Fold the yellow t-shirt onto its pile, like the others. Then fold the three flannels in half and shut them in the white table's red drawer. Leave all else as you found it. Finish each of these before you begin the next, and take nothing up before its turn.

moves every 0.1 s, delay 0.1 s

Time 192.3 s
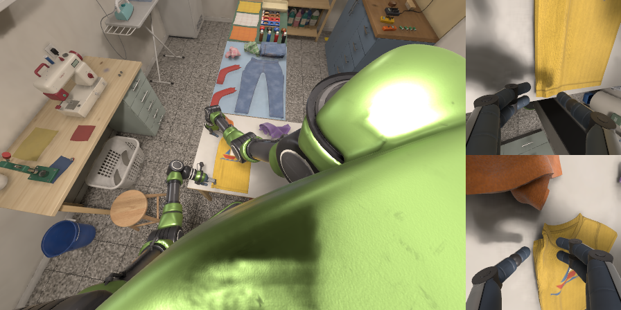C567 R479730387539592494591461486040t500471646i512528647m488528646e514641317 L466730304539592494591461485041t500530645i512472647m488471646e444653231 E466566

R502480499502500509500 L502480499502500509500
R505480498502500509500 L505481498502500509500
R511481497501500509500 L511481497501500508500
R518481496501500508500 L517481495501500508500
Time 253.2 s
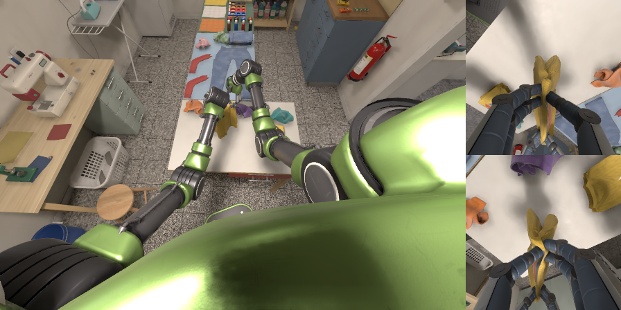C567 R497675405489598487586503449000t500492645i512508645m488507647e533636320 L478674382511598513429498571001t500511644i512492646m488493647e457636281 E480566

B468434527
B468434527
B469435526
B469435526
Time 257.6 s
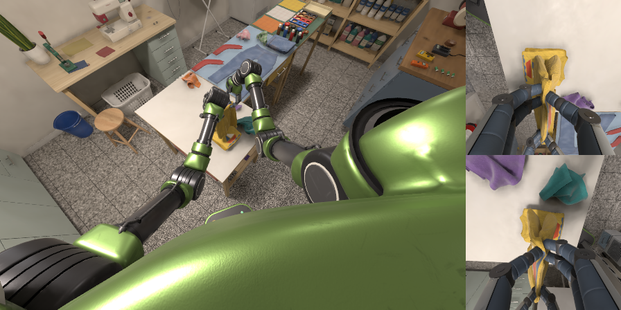C567 R498675405489599487586503449000t500492645i512508645m488507647e536636320 L478674382511598513429498571001t500511644i512492646m488493647e461636280 E480566

hold
hold
hold
hold
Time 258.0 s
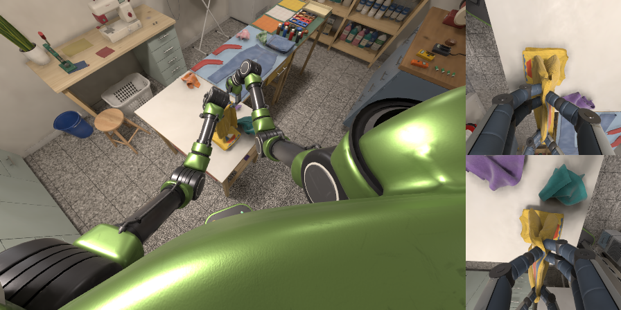C567 R497675405489598487586503449000t500492645i512508645m488507647e535636319 L478674382511598513429498571001t500511644i512492646m488493647e460636280 E480566

hold
hold
hold
hold
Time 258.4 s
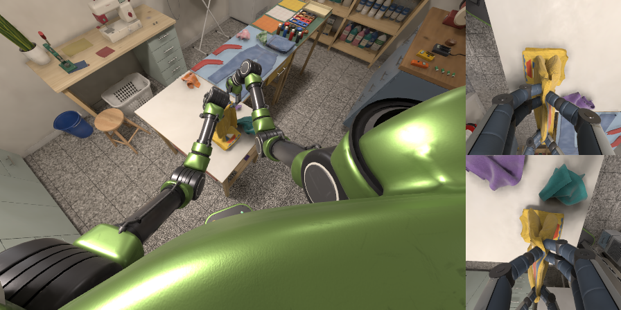C567 R497675405489598487586503449000t500492645i512508645m488507647e536636320 L478674382511598513429498571001t500511644i512492646m488493647e460636280 E480566

hold
E502499
E511494
E522488
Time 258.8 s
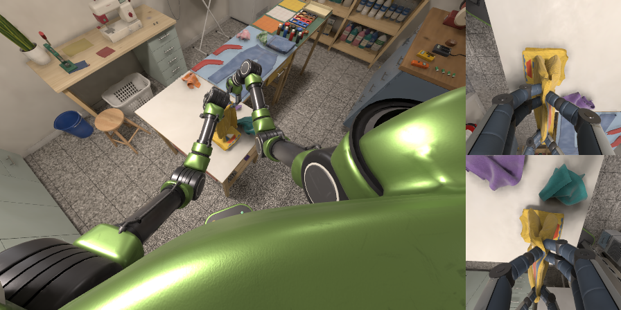C566 R498675405489598487586503449000t500492645i512508645m488507647e536636319 L479675382511598513429498571001t500511644i512492646m488493647e460636280 E480566

E525487
hold
hold
hold
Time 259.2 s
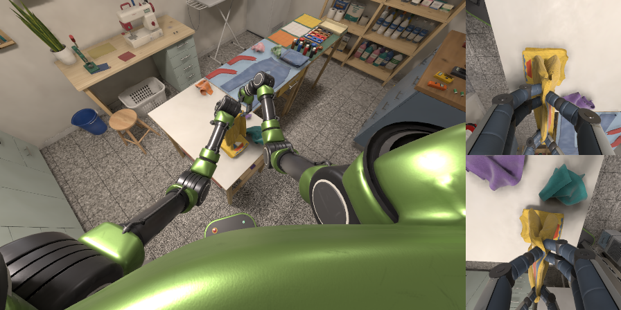C564 R513676404488598488581503441000t500492645i512508645m488507647e543636315 L492675382512598512436498577001t500511644i512492646m488493647e465637283 E485563

hold
hold
hold
hold
hold
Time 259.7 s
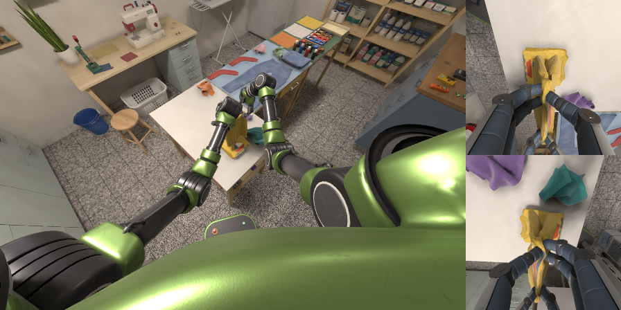C564 R514676404488598488581503441000t500492645i512508645m488507647e544637315 L493675382512598512436498577001t500511644i512492646m488493647e465637283 E486563

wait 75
R496499501501500500500 L496499501
R492499504501500501500 L492499504501500501500
R489499507502500501500 L489499507501500502500
R487499509503500501500 L487500509502500503500
R485499511503500502500 L485500511502499503500
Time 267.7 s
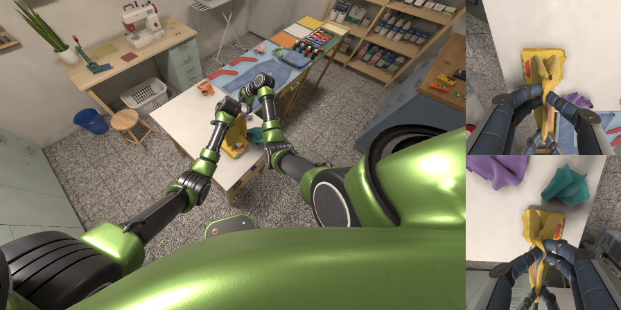C564 R513676405487599489581504441000t500492645i512508645m488507647e543636316 L491675384511599513437497577001t500511644i512492646m488493647e464636284 E486563

R484499512504500502500 L484500512502499503500
R483500513504499502500 L483500513503500503500
R482501513504499502500 L483500514503500504500
R482501514504500502500 L482501514503500504500
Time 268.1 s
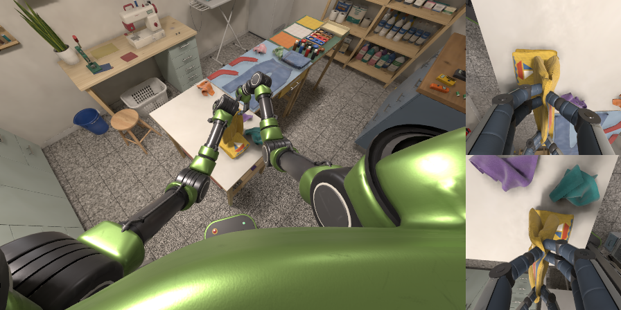C564 R508676409485599492581508441000t500492645i512508645m488507647e542634317 L487676388508599515436494577001t500511644i512492646m488493647e464635285 E486563

R481501514505500503500 L481502514503499504500
R481501514505500503500 L481502514503500504500
R481502513505500503500 L482503514503500504500
R482502513505500503500 L482503514503500504500
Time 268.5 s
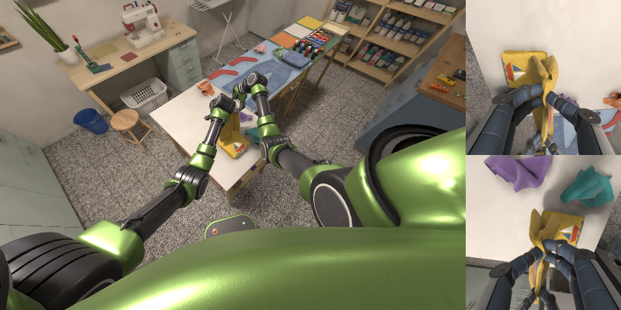C564 R502677414482598497580512442000t500492645i512508645m488507647e540632320 L481677393504598518437489577001t500511644i512492646m488493647e463633288 E486563

R484504513505501503500 L482505514503500504500
R485506512504502503500 L484507513503500504500
R485509512504502503500 L485509512503500504500
R486510510504502502500 L486511510503500504500
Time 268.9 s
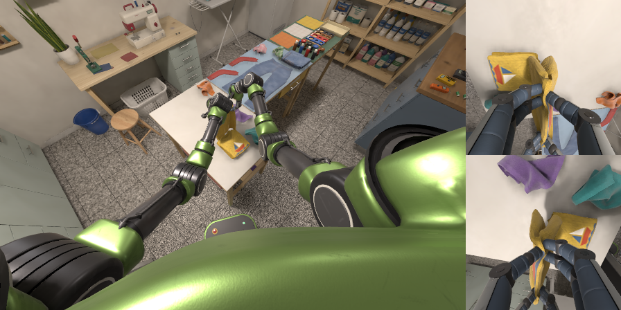C564 R497678419479598501580518442000t500492645i512508645m488507647e538629322 L476678398499598520438484576001t500511644i512492646m488493647e462632290 E486563

R487512509504502502500 L487512510503501504500
R489512508504502502500 L488512508503501504500
R490512507503502502500 L489512507503501503500
R492511506503502502500 L490511506503500503500
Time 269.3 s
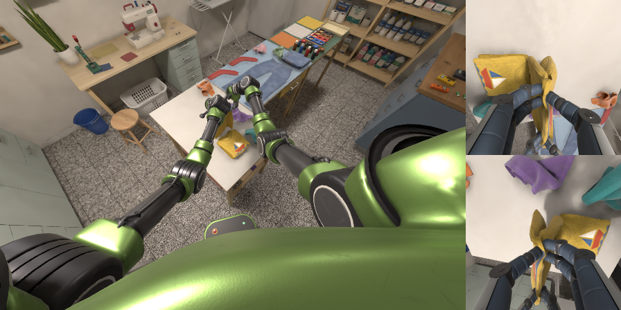C564 R493682422477597505578522441000t500492645i512508645m488507647e536627324 L471682402495597523439479576001t500511644i512492646m488494647e461630292 E486563

R493510504503502502500 L492510505
R497508501 L496508501
R501507497 L501507497501500501500
R504506494501500501500 L504507494
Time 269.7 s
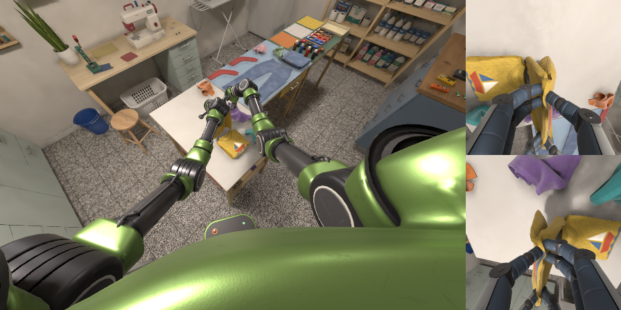C564 R491686425475596509576525440000t500492645i512508645m488507647e536626324 L469686404493596525440476576001t500511644i512492646m488494647e461629293 E486563

R506506492 L505507492
R506507491 L506507491501500500500
R507508490 L506508490502500500500
R507509490500500501500 L507509490
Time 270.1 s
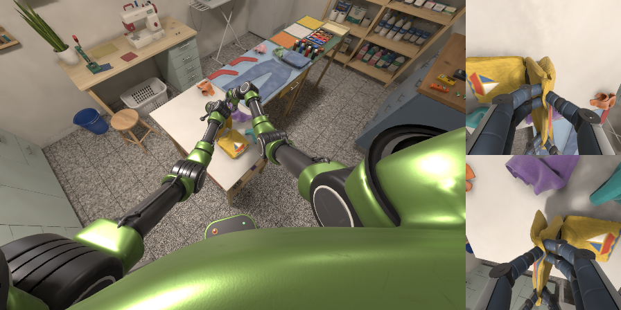C564 R492688423474596509576526440000t500492645i512508645m488507647e537629322 L470688403492596526440475576001t500511644i512492646m488494647e461630291 E486563

R508509490 L507509490
R508510489 L508510489
R509511488501500501500 L508511488501500500500
R509511488 L509511488
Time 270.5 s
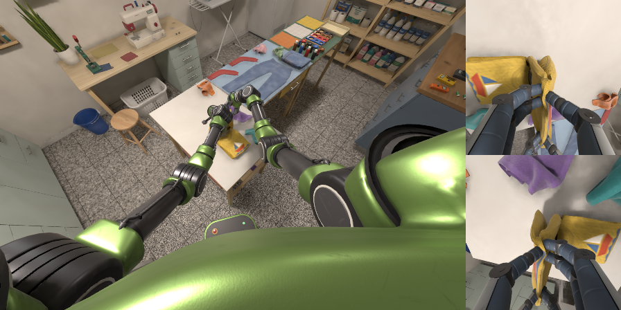C564 R495692420473596509576527440000t500492645i512508645m488507647e538632320 L473692400492596527440474575001t500511644i512492646m488494647e462633289 E486563

R510512488501500501500 L509511488
R510511488 L510511488502500501500
R510512487500500501500 L510513487
R510512486500500501500 L511513486
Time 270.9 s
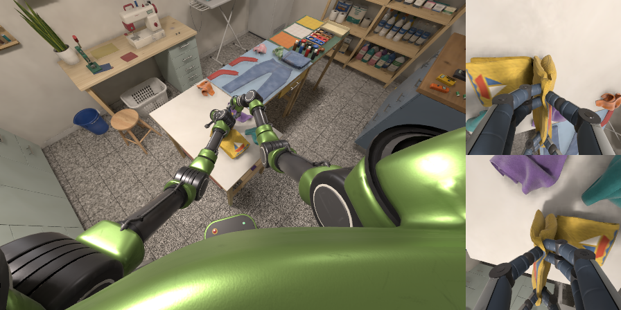C564 R498696417472596510575528441000t500492645i512508645m488507647e540635316 L476696397492596528440473575001t500511644i512492646m488494647e463634286 E486563

R511512486501500502500 L510513486
R511513486 L511513486501500500500
R512513486 L511513485502500501500
R512513486501500501500 L511513485
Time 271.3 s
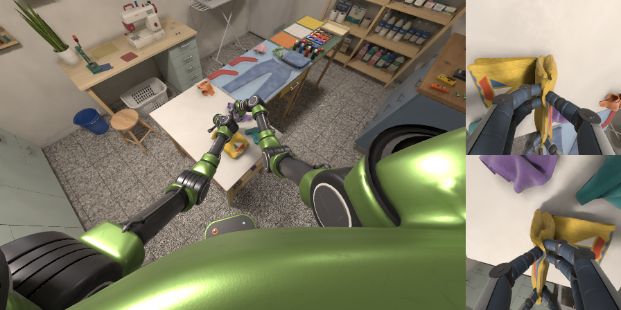C564 R501700413471595511575530441000t500492645i512508645m488507647e542639312 L480700393491595529440471575001t500511644i512492646m488494647e464636284 E486563

R512513486501501502500 L511513485502500501500
R512514485 L512514485502500501500
R512513485501501502500 L512514485
R512513485 L512514485502500500500
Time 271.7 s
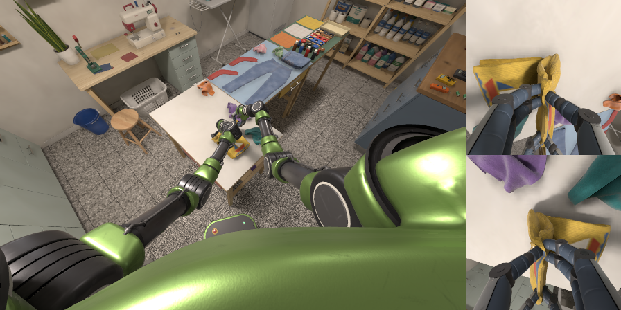C564 R505705409469594511574531440000t500492645i512508645m488507647e544642307 L484705389490594531441469574001t500511644i512492646m488494647e466638281 E486563

R512513485501500502500 L512513485502500500500
R512514485 L512513485502500501500
R512513485501501502500 L512513485502499501500
R512513485 L512513485
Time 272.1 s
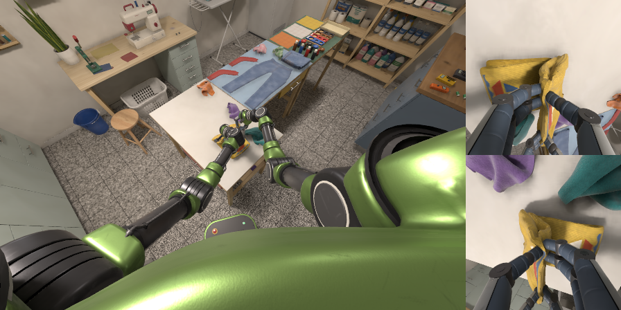C564 R509709405467594512573533440000t500492645i512508645m488507647e546644303 L488709385489594533441467574001t500511644i512492646m488494647e467639278 E486563

R512512486501501501500 L511512485502499501500
R512512486501501501500 L511512485
R512511486501501502500 L511512486502500501500
R511511486502501502500 L511511486502500501500
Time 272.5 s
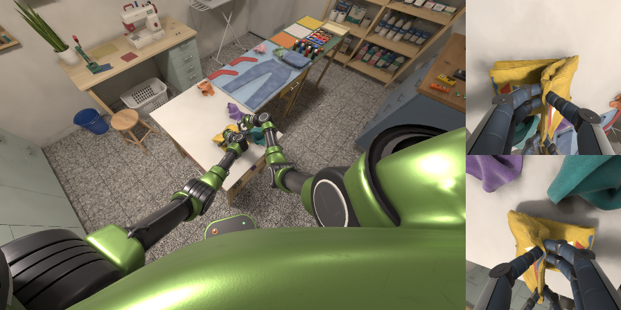C564 R513714401466593513572535440000t500492645i512508645m488507647e548647298 L491714380488593535441465573001t500511644i512492646m488494647e469640276 E486563

R510510486 L510510486502500502500
R510510487502500501500 L510510487502499502500
R510509487502500501500 L510509488502499502500
R510509488502501502500 L510509488
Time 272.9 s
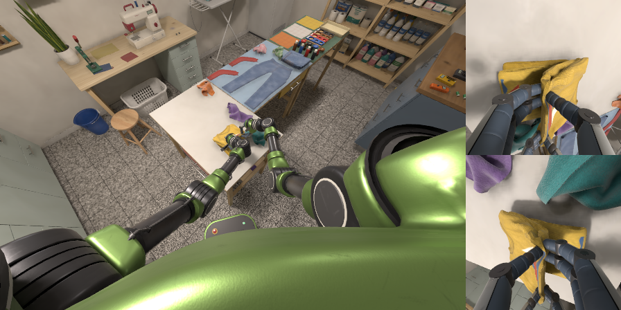C564 R517717397465592515571537440000t500492645i512508645m488507647e549649294 L495717377486592536441463572001t500511644i512492646m488494647e471640275 E486563

R509509489502501502500 L509509488502500501500
R509509489502501501500 L508508488502499501500
R508508489502500501500 L508508489
R508507490502500501500 L508507490501499502500
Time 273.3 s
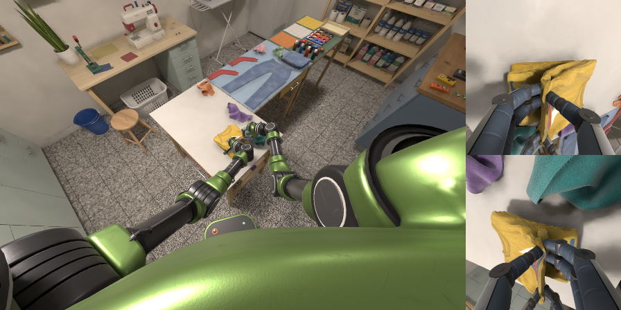C564 R520720394463591517569540440000t500492645i512508645m488507647e550650291 L498721373485591538441461571001t500511644i512492646m488494647e473639275 E486563

R507506490 L507506491
R507506491502501501500 L507505491501500502500
R507505491 L506505491
R506505492 L506505492501500501500
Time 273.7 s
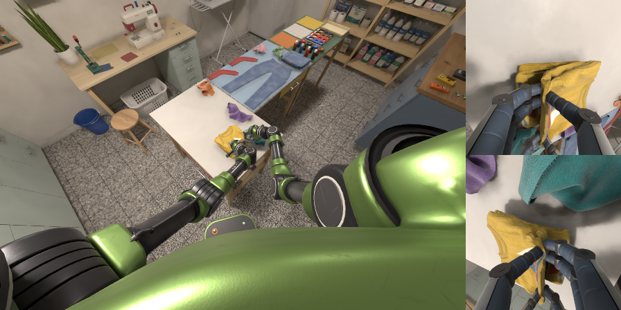C564 R522723391462590519569542441000t500492645i512508645m488507647e551651288 L501723371483591539441459570001t500511644i512492646m488494647e476637276 E486563

R505504493501500501500 L505504492501499501500
R503503495
hold
hold
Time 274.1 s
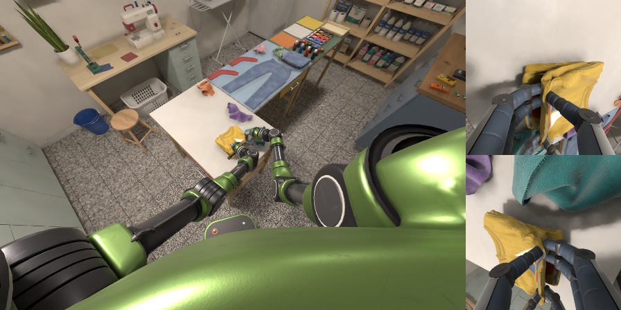C564 R524725389461590520568543441000t500492645i512507645m488507647e552652286 L503725369481590540442457569001t500511644i512492646m488494647e479636276 E486563

hold
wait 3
R499498498
L498498498
hold
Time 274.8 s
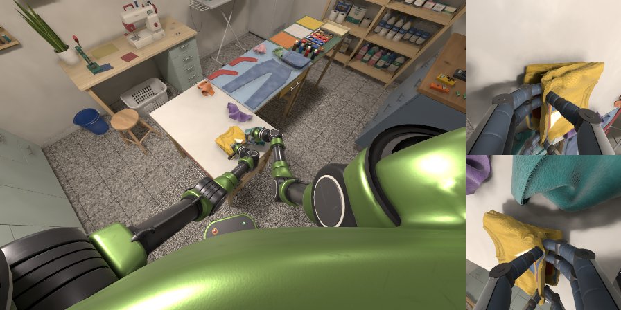C564 R524725389461590521568543441000t500492645i512507645m488507647e552652286 L503725369481590539441457569001t500511644i512492646m488494647e479635276 E486563

R499499499
L499499498
hold
hold
hold
